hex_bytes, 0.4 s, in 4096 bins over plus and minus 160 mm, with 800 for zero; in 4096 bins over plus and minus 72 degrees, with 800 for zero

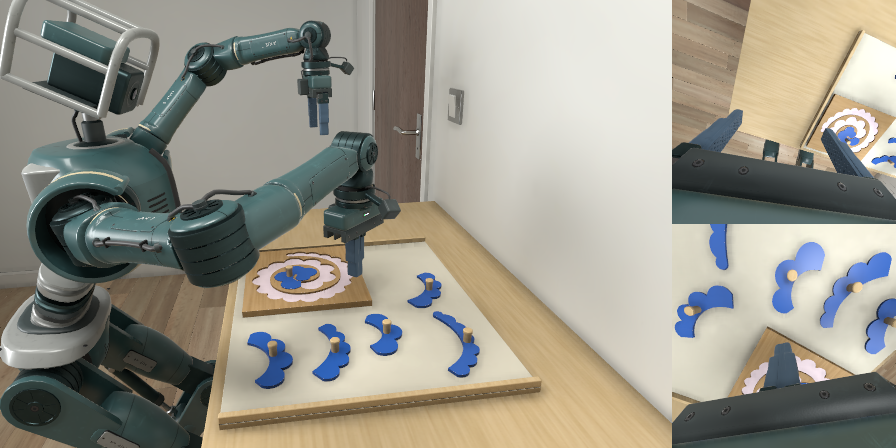R 24 368 736, 0 100 0, -62 0 -78, 0. L -48 186 1162, 0 100 0, 25 0 -97, 110. Base. Camera 460, -1 36 93, 100 3 0

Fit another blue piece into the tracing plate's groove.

8B38448187FF8057EDB58800800800800800800000800800800
